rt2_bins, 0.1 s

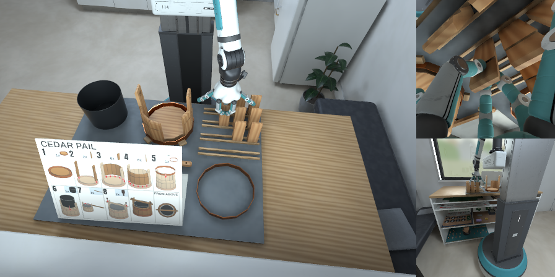R 517 207 950, 0 0 -100, 100 -6 0, 8, tips 0 -13 147, 109 -35 133, 7 10 147, -7 10 146, -106 -35 135. Base. Camera 1164 150 1704, -56 -1 -83, -3 100 2

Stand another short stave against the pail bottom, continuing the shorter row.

0 128 128 131 128 128 128 255 128 128 128 126 129 130 128 128 129 128 128 128 128 128 128 128 128 128
